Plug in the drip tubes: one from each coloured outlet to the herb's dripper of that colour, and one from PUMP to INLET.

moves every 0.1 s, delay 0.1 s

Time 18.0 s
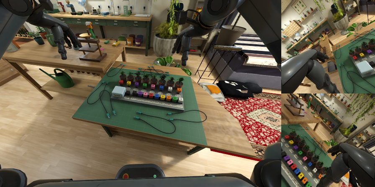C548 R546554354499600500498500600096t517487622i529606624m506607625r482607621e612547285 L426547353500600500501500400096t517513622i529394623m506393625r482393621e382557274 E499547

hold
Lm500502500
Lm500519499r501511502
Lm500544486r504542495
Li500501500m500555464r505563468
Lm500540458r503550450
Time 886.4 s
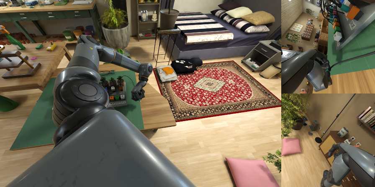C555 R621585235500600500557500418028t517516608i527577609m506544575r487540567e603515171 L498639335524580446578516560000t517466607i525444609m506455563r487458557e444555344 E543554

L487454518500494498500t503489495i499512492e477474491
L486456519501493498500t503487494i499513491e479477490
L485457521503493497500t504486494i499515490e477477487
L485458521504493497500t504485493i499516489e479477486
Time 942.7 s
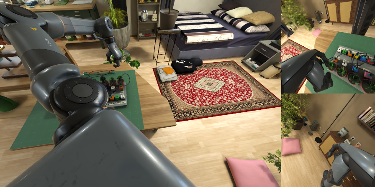C555 R621585235500600500557500418028t517516608i527577609m506544575r487540567e603515171 L452609387464593494413468537007t517470607i525437609m506457575r487460566e419533327 E543554

L486522531510487493500
L486526530509486493500
L485527528509486492500
L484526526510486492500
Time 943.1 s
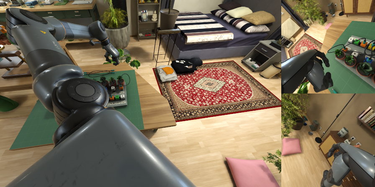C555 R621585235500600500557500418028t517516608i527577609m506544575r487540567e603515171 L447619401475597500404476514007t517470607i525437609m506457575r487460566e420537329 E543554

L484525524510486493500
L483525523510486493500
L483524522509486493500e503509503
L482522520509485493500e502509504
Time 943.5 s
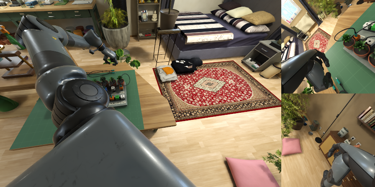C555 R621585235500600500557500418028t517516608i527577609m506544575r487540567e603515171 L440630412485598509401486490007t517470607i525437609m506457575r487460566e421541331 E543554

L483519519509485493500
L482517517509485494500
L482514517509485494500
L484513515508486494500
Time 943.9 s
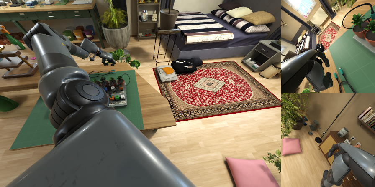C555 R621585235500600500557500418028t517516608i527577609m506544575r487540567e603515171 L432637421492598519406499466007t517470607i525437609m506457575r487460566e421546332 E543554

L487512512506488495500
L492509507504492497500
L497505502
hold
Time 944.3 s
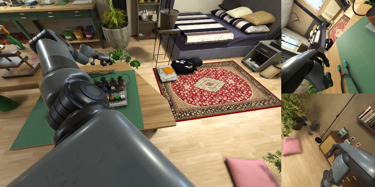C555 R621585235500600500557500418028t517516608i527577609m506544575r487540567e603515171 L427642426495597525412507453007t517470607i525437609m506457575r487460566e421550332 E543554

hold
hold
hold
L500515494
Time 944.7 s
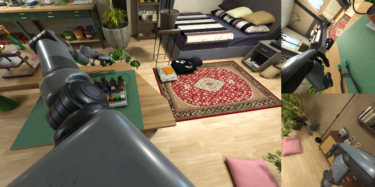C555 R621585235500600500557500418028t517516608i527577609m506544575r487540567e603515171 L427642426494597525412507453007t517470607i525437609m506457575r487460566e421549332 E543554

L500529488
L500534490
L500529497
L500523500
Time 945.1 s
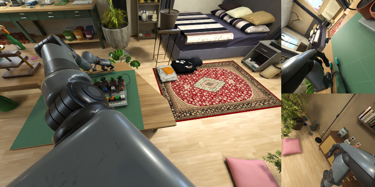C555 R621585235500600500557500418028t517516608i527577609m506544575r487540567e603515171 L427654423495597525412508453007t517470607i525437609m506457575r487460566e422556333 E543554

L500516500
L500510499
L500505500
L500502500
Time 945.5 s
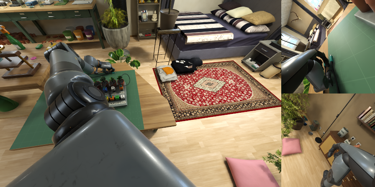C555 R621585235500600500557500418028t517516608i527577609m506544575r487540567e603515171 L427660423495597525412508453007t517470607i525437609m506457575r487460566e424561334 E543554

hold
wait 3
L500501500
L500503500
hold
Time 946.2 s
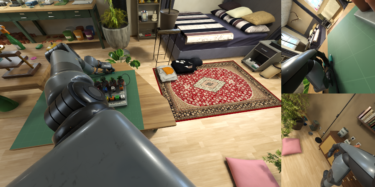C555 R621585235500600500557500418028t517516608i527577609m506544575r487540567e603515171 L427660423494597526412508453007t517470607i525437609m506457575r487460566e424561334 E543554

hold
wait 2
Lt500495500i499504500
hold
Li499504500
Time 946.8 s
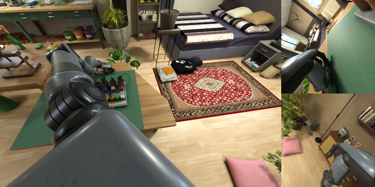C555 R621585235500600500557500418028t517516608i527577609m506544575r487540567e603515171 L427660423495597526412508453002t517467607i525440608m506457575r487460566e424562334 E543554

Lt500498500i499504500
Li500504501
L500501500t500498501i499504501
Lt500497500i500504500
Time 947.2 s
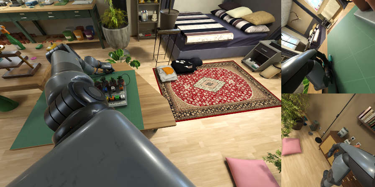C555 R621585235500600500557500418028t517516608i527577609m506544575r487540567e603515172 L427660423495597526412508453000t517464608i525445609m506457575r487460566e424562334 E543554

Lt500496500i499505500
Lt500496500
Lt500496500i500504500
Lt500500499i500502500
Lt501495497i500505497m500500499r500500499
Lt501490494i499509494m500500497r500500497
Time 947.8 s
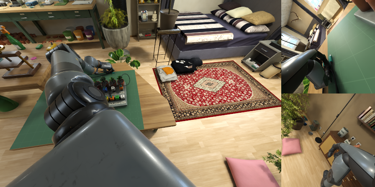C555 R621585235500600500557500418028t517516608i527577609m506544575r487540567e603515172 L427660423495597526412508453000t517463608i524448609m506457575r487460566e424562334 E543554

Lt502486493i499512493
Lm500500497r500500497
Lt502488494m500500497r500500497
Lm500500497r500500497
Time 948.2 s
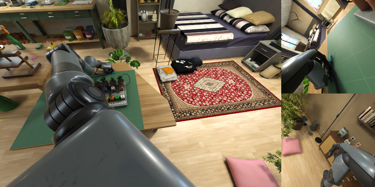C555 R621585235500600500557500418028t517516608i527577609m506544575r487540567e603515172 L427660423495597525412508453000t517461607i524450608m506456571r487459563e424562334 E543554

Lm500500497r500500497
Li499511493m500500497r500500497
L500497499m500500497
L500487498500499501500m500500497r500499498
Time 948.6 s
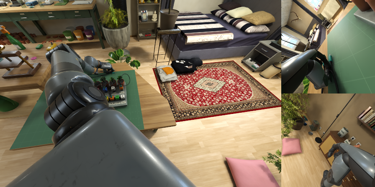C555 R621585235500600500557500418028t517516608i527577609m506544575r487540567e603515171 L427660423495597525412507453000t517461608i524450609m506456567r487459559e423561334 E543554

L501478496t502489494i499509494m500500497
L503475491500500500500t501493496i499506496m500499498r500499498
L505475486t501494497i500505497r500499499
L506475483m500499499r500499499
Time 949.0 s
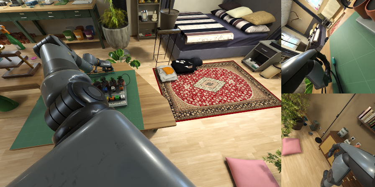C555 R621585235500600500557500418028t517516608i527577609m506544575r487540567e603515171 L428651420494596525413507452000t517461608i524449609m506456564r487458557e419548330 E543554

L507475483
L506475486t501492496i499507495
L504477488t501493497i499506496
L502479491t501494497i500505497
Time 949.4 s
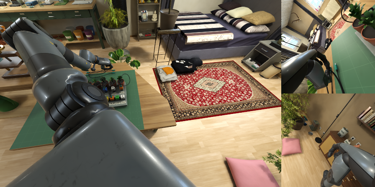C555 R621585235500600500557500418028t517516608i527577609m506544575r487540567e603515171 L431642413494596526413507452000t517461608i524449609m506455563r486457556e416539326 E543554

L501485494
L500493497
hold
L500500500
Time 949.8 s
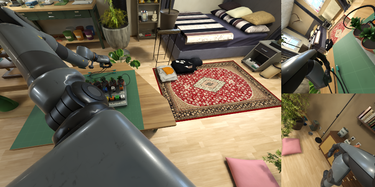C555 R621585235500600500557500418028t517516608i527577609m506544575r487540567e603515171 L431635411494597525413507452000t517461608i524449609m506455563r486457556e414533322 E543554

hold
hold
hold
hold
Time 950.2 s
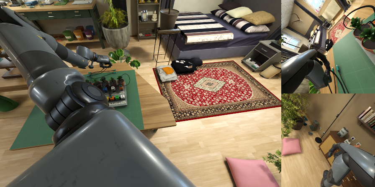C555 R621585235500600500557500418028t517516608i527577609m506544575r487540567e603515171 L431635411494597525412507452000t517461608i524449609m506455563r486457556e414533322 E543554

L496494500
L492486501501499500500
L487478501503499500500
L484472500504499499500
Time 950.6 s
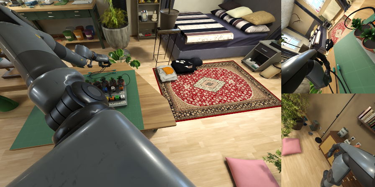C555 R621585235500600500557500418028t517516608i527577609m506544575r487540567e603515171 L429631411494596526413508452000t517461608i524449609m506455563r486457556e413530319 E543554

L479464500505498499500e494485483
L475458500505498500500e493484480
L473455500506498500500
L473456501506497501500
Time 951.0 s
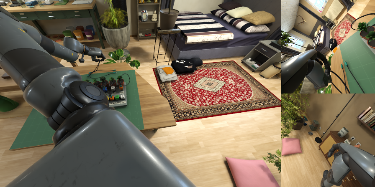C555 R621585235500600500557500418028t517516608i527577609m506544575r487540567e603515171 L419615411493594534414512450000t517461608i524449609m506455563r486457556e411523311 E543554

L474456501506497501500
L475455501507497502500
L478454501507498501500
L481454501507499500500
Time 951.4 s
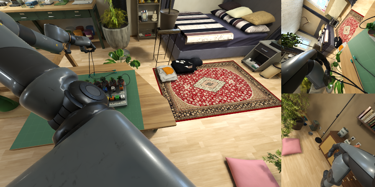C555 R621585235500600500557500418028t517516608i527577609m506544575r487540567e603515171 L408595412490590543416515448000t517461608i524449609m506455563r486457556e410516304 E543554

L485458500507499499500
L489465500506500499500
L494474500505500499500
L496482500504500499500
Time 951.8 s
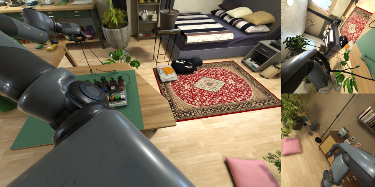C555 R621585235500600500557500418028t517516608i527577609m506544575r487540567e603515171 L402580413490586550417521449000t517461608i524449609m506455563r486457556e410513300 E543554

L498491500
hold
hold
hold
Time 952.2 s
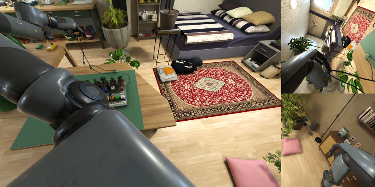C555 R621585235500600500557500418028t517516608i527577609m506544575r487540567e603515171 L401574413491584553417523449000t517461608i524449609m506455563r486457556e410512298 E543554

hold
hold
hold
hold
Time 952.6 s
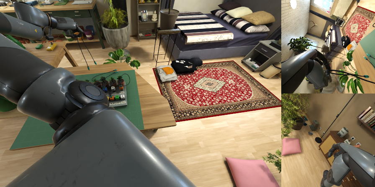C555 R621585235500600500557500418028t517516608i527577609m506544575r487540567e603515171 L401575413491584553417523449000t517461608i524449609m506455563r486457556e410513298 E543554

hold
hold
hold
hold
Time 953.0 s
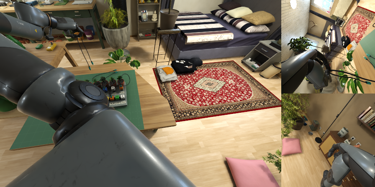C555 R621585235500600500557500418028t517516608i527577609m506544575r487540567e603515171 L401575413491584553417523449000t517461608i524449609m506455563r486457556e410513298 E543554

hold
hold
hold
hold
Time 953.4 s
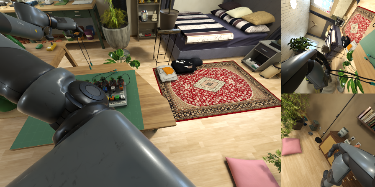C555 R621585235500600500557500418028t517516608i527577609m506544575r487540567e603515171 L401575413491584553417523449000t517461608i524449609m506455563r486457556e410513298 E543554

hold
hold
hold
hold
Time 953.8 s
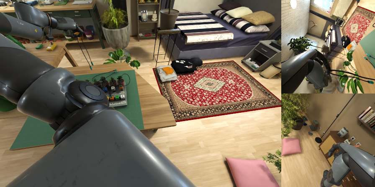C555 R621585235500600500557500418028t517516608i527577609m506544575r487540567e603515171 L401575413491584553417523449000t517461608i524449609m506455563r486457556e410513298 E543554

hold
hold
hold
hold
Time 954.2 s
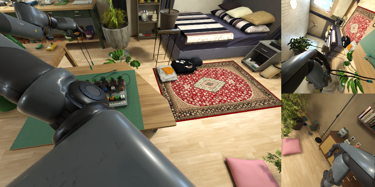C555 R621585235500600500557500418028t517516608i527577609m506544575r487540567e603515171 L401575413491584553417523449000t517461608i524449609m506455563r486457556e410513298 E543554

hold
hold
hold
hold
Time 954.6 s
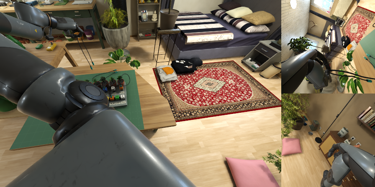C555 R621585235500600500557500418028t517516608i527577609m506544575r487540567e603515171 L401575413491584553417523449000t517461608i524449609m506455563r486457556e410513298 E543554

hold
hold
L504500500500501499500
L509501500500503499500
L515502499499505498500
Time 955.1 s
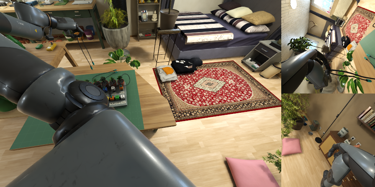C555 R621585235500600500557500418028t517516608i527577609m506544575r487540567e603515171 L402575413492584553417524450000t517461608i524449609m506455563r486457556e410513298 E543554

L520503499499506498500
L524504499499507497500
L529504499499509496500
L535504500499511496500
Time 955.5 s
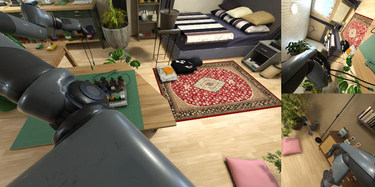C555 R621585235500600500557500418028t517516608i527577609m506544575r487540567e603515171 L412576412501585552413526458000t517461608i524449609m506455563r486457556e410513300 E543554

L540505501499513496500
L545505501499515495500
L549505502500515495500
L551504502501515496500
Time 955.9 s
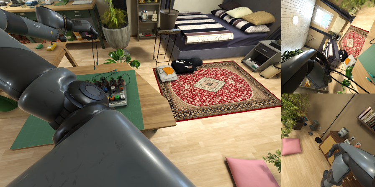C555 R621585235500600500557500418028t517516608i527577609m506544575r487540567e603515171 L431578413517585550408532476000t517461608i524449609m506455563r486457556e411516304 E543554

L551503501502516497500
L551503500503516497500
L551502499504515496500
L550501497504515497500
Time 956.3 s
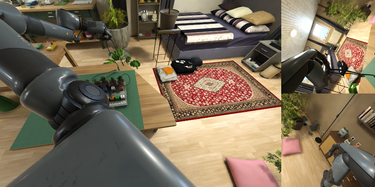C555 R621585235500600500557500418028t517516608i527577609m506544575r487540567e603515171 L454579413532582547407537499000t517461608i524449609m506455563r486457556e412521311 E543554

L548500494504516497500
L547501491503517497500
L545501488502518497500
L543501484501518497500
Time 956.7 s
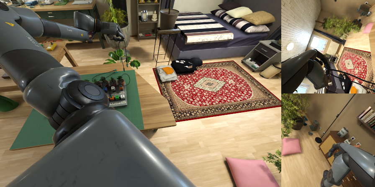C555 R621585235500600500557500418028t517516608i527577609m506544575r487540567e603515171 L475580409547578541412540524000t517461608i524449609m506455563r486457556e414526318 E543554

L539501480500518497500
L535501475500518497500
L532501472499518498500
L530502469498519499500
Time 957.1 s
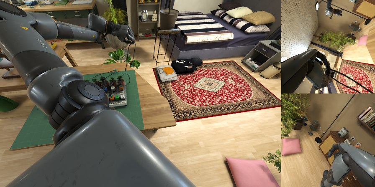C555 R621585235500600500557500418028t517516608i527577609m506544575r487540567e603515171 L492580399559576527423543547000t517461608i524449609m506455563r486457556e416530323 E543554

L526503467497519499500
L523504466496518499500
L520505464496518499500
L518504462496518499500
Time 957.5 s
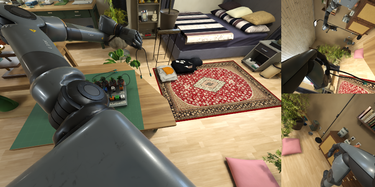C555 R621585235500600500557500418028t517516608i527577609m506544575r487540567e603515171 L503581383565576506440547565000t517461608i524449609m506455563r486457556e418533326 E543554

L516504462495518499500
L515504462495518499500
L515505461495519499500
L514506462495519499500
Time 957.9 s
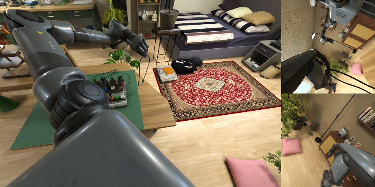C555 R621585235500600500557500418028t517516608i527577609m506544575r487540567e603515171 L510583366565574484460552575000t517461608i524449609m506455563r486457556e421537330 E543554

L513508464495518499500e510508510
L510510470495517498500
L508511476494518498500
L504514486494516499500
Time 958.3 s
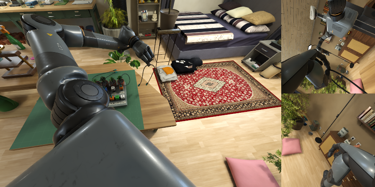C555 R621585235500600500557500418028t517516608i527577609m506544575r487540567e603515171 L515587351559571461482558579000t517461608i524449609m506455563r486457556e426542335 E543554

L501516494496512501500
L497518501501503503500
L494520508506495505500
L490523515509491507500
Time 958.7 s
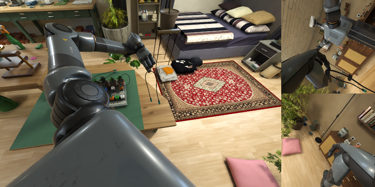C555 R621585235500600500557500418028t517516608i527577609m506544575r487540567e603515171 L514594348552571453490560579000t517461608i524449609m506455563r486457556e429546337 E543554

L488526522510490507500
L486530529509490507500
L485532534508489508500
L486534534508489508500i499506496
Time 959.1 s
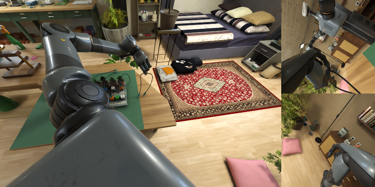C555 R621585235500600500557500418028t517516608i527577609m506544575r487540567e603515171 L509607360550582471472547584000t517461608i524449609m506455563r486457556e428547337 E543554

L486536531508489508500t501492496i499507495
L487539528508490508500t502491496i500508495
L489540526508491508500t502490495i499509494
L490543523508492508500t502489494i499511493
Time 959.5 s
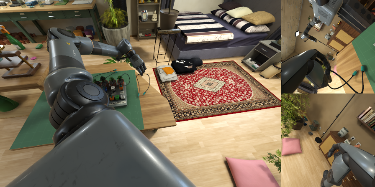C555 R621585235500600500557500418028t517516608i527577609m506544575r487540567e603515171 L504621372544589486456535583000t517461608i524449609m506455563r486457556e430550338 E543554

L491544520507492508500t502488493i499512492
L492542517507494508500
L494538514506495507500
L496534510505496506500
